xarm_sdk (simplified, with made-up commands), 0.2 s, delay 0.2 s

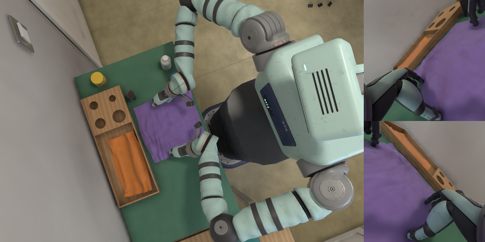R 390 -222 11, 0 0 -100, 100 -2 0, 46, tips 14 0 104, 13 80 105, 5 37 62. L 395 -13 12, 0 0 -100, -100 3 0, 48, tips 13 2 105, 13 -81 105, 6 -36 62. Base. Camera 386 -3 1165, -4 -10 -99, -93 36 0
right.set_servo_cartesian([389.8, -222.3, 11.5, -179.7, 0.3, 88.7])
right.set_gripper_position(485)
right.move_thumb(14.2, -0.2, 104.4)
right.move_index(12.6, 80.1, 104.6)
right.move_middle(5.4, 36.8, 62.1)
left.set_servo_cartesian([395.3, -12.9, 11.5, 180.0, 0.2, -91.5])
left.set_gripper_position(507)
left.move_thumb(12.5, 2.2, 104.6)
left.move_index(12.6, -80.6, 105.2)
left.move_middle(5.6, -36.5, 62.3)
base.move(0.0, 0.0, 0.0)

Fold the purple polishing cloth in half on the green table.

right.set_servo_cartesian([390.1, -221.7, 9.1, -180.0, 0.3, 88.6])
right.set_gripper_position(322)
right.move_thumb(12.8, 5.4, 104.4)
right.move_index(12.5, 75.8, 105.6)
right.move_middle(5.4, 36.8, 62.2)
left.set_servo_cartesian([395.3, -12.3, 8.2, 180.0, 0.3, -91.5])
left.set_gripper_position(352)
left.move_thumb(12.4, -2.3, 104.6)
left.move_index(12.5, -75.0, 105.2)
left.move_middle(5.6, -36.5, 62.4)
base.move(-0.1, -0.1, 0.0)
